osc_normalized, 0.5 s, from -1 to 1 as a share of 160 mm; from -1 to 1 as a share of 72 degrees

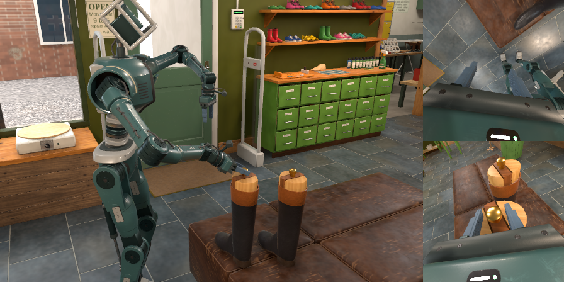R 565 -120 915, 83 25 -49, 29 -96 1, 48. L 384 251 1039, -1 0 -100, -34 -94 0, 70. Base. Camera 494 -1537 1557, -5 94 -34, 100 5 0

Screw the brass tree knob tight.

[0.004, 0.000, -0.003, -0.059, 0.211, -0.002, 0.12, 0.000, 0.000, 0.000, 0.000, 0.000, 0.000, -0.26, 0.000, 0.000, 0.000]
